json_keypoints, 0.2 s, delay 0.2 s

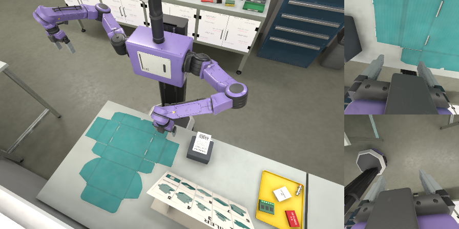R 186 -594 250, 0 0 -100, 0 -100 0, 94. L 409 177 81, -9 1 -100, 0 -100 -1, 94. Base. Camera 774 388 958, -47 -21 -86, -38 93 -2
{"right": {"points": [186.0, -594.1, 369.9, 186.0, -537.1, 249.9, 186.1, -651.1, 249.9]}, "left": {"points": [419.1, 176.2, 200.2, 408.6, 120.3, 80.1, 408.9, 234.3, 81.1]}, "base": [0.0, 0.0, 0.000]}

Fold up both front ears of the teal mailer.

{"right": {"points": [186.1, -594.5, 369.6, 186.1, -537.6, 249.6, 186.2, -651.6, 249.7]}, "left": {"points": [395.4, 197.8, 195.5, 396.8, 140.4, 75.7, 393.0, 254.3, 75.3]}, "base": [-0.1, 0.0, 0.000]}
